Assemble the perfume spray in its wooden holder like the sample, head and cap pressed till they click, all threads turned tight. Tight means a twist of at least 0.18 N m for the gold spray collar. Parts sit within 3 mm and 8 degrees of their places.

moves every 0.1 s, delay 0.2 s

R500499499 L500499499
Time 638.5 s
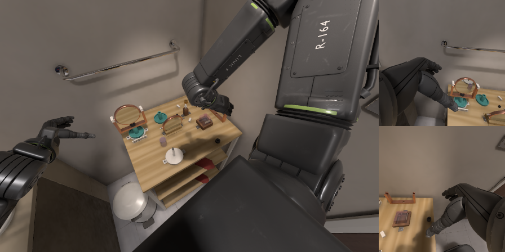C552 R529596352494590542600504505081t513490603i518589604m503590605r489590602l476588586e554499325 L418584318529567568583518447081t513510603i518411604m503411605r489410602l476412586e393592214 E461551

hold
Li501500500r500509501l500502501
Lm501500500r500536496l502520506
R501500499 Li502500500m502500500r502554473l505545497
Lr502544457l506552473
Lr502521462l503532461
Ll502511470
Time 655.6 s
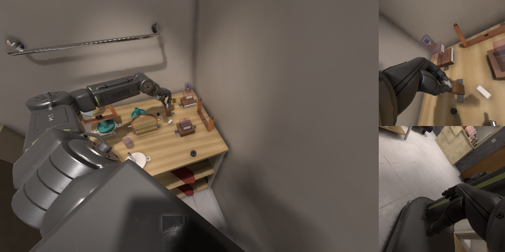C552 R543703188488599505417493444081t513490603i518589604m503590605r489590602l476588586e570604156 L472628394500600500436500423008t512472605i520453606m505450605r492466556l482467551e409569321 E535551

Lt502494499i499502499r500500497l501500498
Lt501494499i499504499l501500498
Lt501493498r500500498
Lr500500498l500500498
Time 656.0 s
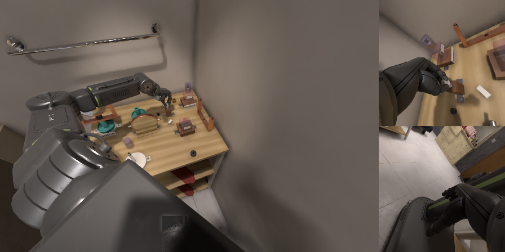C552 R543703188488599505417493444081t513490603i518589604m503590605r489590602l476588586e570604156 L472628394500600500436500423006t513470604i520452606m505452605r492466554l482467549e409569321 E535551

Lr500500498
Lm500503499l500499498
L500497499
L500487499
L500474499t500493498r500499499
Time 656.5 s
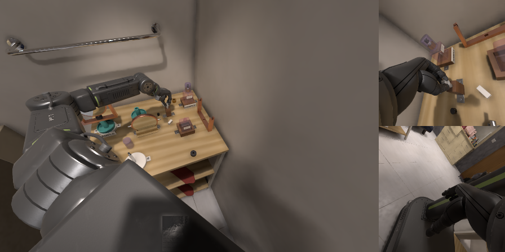C552 R543703188488599505417493444081t513490603i518589604m503590605r489590602l476588586e570604156 L472628394500600500436500423005t513470605i520452606m505452605r492466551l482466545e409569321 E535551

L500458499
L501447498501500499500
L506441493504500499500
L512442485508501499500
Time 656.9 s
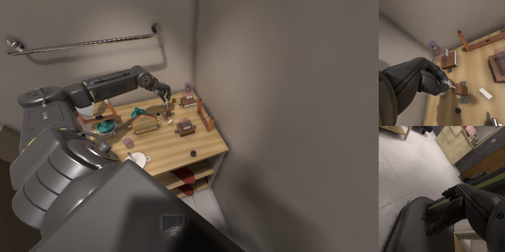C552 R543703188488599505417493444081t513490603i518589604m503590605r489590602l476588586e570604156 L472618394500600500436500423005t513470605i520452606m505452605r492465550l482466545e408566321 E535551

L522453473509501499500i499505498m500504498r500499499
L532467462508501498500t501492498l500500499
L540482455503501498500t501491497m500505498r500499498
L543493454498501499500i499505498l500499499
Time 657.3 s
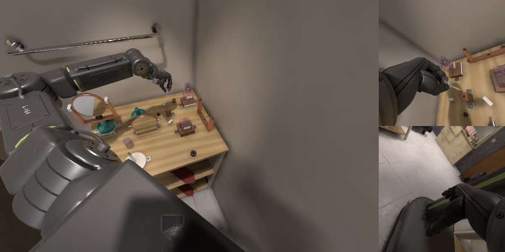C552 R543703188488599505417493444081t513490603i518589604m503590605r489590602l476588586e570604156 L477600388501600509436508424005t513470605i520453605m506452605r492465549l482466545e404555319 E535551

L541502457494501500500l500499499
L537508462492501501500
L528514471492501501500
L519517480493501501500
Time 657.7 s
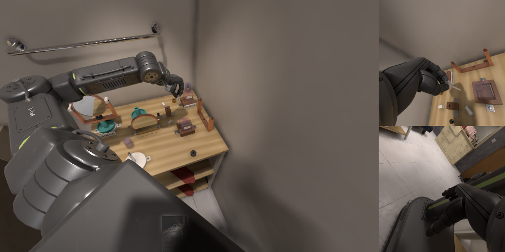C552 R543703188488599505417493444081t513490603i518589604m503590605r489590602l476588586e570604156 L491597373501600507435507424005t513470604i520453605m506452605r492464548l482465543e406558321 E535551

L509513490
L503507495t501494499i499504499m499503499
hold
L500500499r500500501l500501501
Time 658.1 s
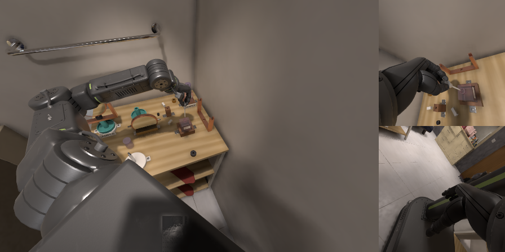C552 R543703188488599505417493444081t513490603i518589604m503590605r489590602l476588586e570604156 L497602366500600500434500425005t513470604i520453605m506452605r492464548l482465543e411568324 E535551

Lt501493498
L500500500
L500505500501500501500
L500509500
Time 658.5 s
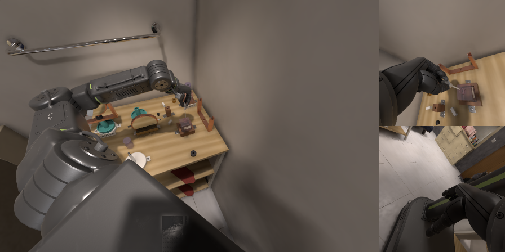C552 R543703188488599505417493444081t513490603i518589604m503590605r489590602l476588586e570604156 L497603366500600500434500425005t513470605i520452606m505452605r492464548l482466544e411568324 E535551

L500512500501500501500
L500513500
L500519500
L500525499
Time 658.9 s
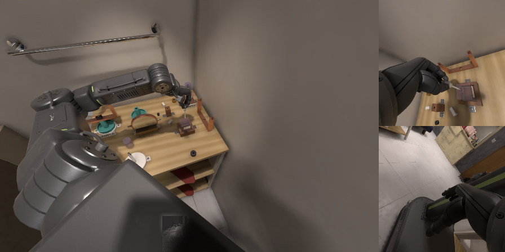C552 R543703188488599505417493444081t513490603i518589604m503590605r489590602l476588586e570604156 L497606366499600501434500425005t513470605i520452606m505452605r492464549l482466544e411569324 E535551

L500529499
L500528499e500506498
L500524499
L500518499
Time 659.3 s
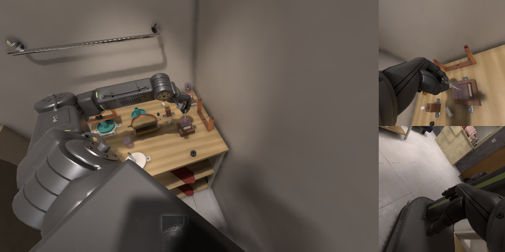C552 R543703188488599505417493444081t513490603i518589604m503590605r489590602l476588586e570604156 L497615366499600501434500425005t513470605i520452606m505452605r492464549l482466544e411572323 E535551

L500511499
L500504499
hold
hold
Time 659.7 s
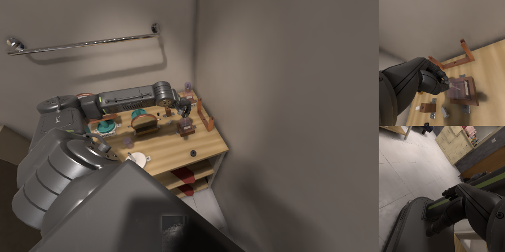C552 R543703188488599505417493444081t513490603i518589604m503590605r489590602l476588586e570604156 L497621366499600501434500425005t513470605i520452606m505452605r492464549l482466544e411573322 E535551

hold
hold
hold
L499499499t500494498m500504498
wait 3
